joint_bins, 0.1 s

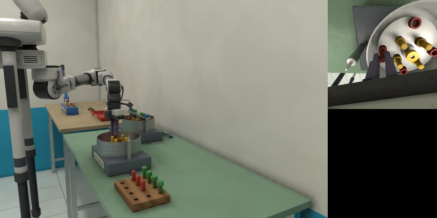R joints -47 97 92 139 86 83 66, 533 -124 951, 0 -1 -100, 39 -92 1, 13. Torso joints 688. Base. Camera 312 -1386 1290, 35 92 -17, 94 -35 1

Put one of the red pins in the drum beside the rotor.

128 128 128 128 128 128 128 55 128 128 128 128
